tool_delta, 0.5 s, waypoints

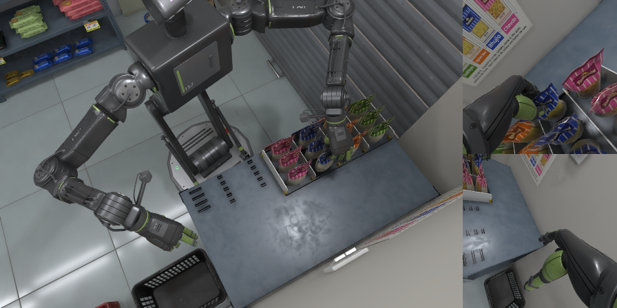R -198 928 150, 1 100 0, 93 -1 -37, 96, tips 15 -9 124, 24 102 125, 7 102 125, -10 40 66, -21 39 59. L 293 1047 434, 0 100 0, -34 -1 94, 1, tips 18 -38 125, 21 -54 125, 4 -53 124, -13 -85 121, -28 -88 109. Base. Camera 1170, -4 92 39, 100 4 0

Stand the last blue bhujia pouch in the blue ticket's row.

R500500500500500500499t500500500m500500500r500500499l500500500 L500502503500501507499t500497499i500502499m500500499r500500500 B500500500
